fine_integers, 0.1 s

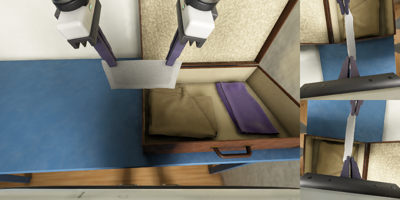R 474 -64 268, 29 17 -94, 96 -2 29, 4. L 469 121 268, 29 -13 -95, -96 -7 -28, 4. Base. Head 0 52. Camera 146 0 477, 62 0 -78, 0 -100 0
47375,-6395,26826,21271,21360,4993,437,46902,12066,26771,-21729,20630,-4586,442,0,0,0,8,8998

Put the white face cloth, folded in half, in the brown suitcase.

48478,-9704,26845,21244,21258,4970,263,48015,8774,26832,-21673,20564,-4823,206,2,-7,-2,2,8996
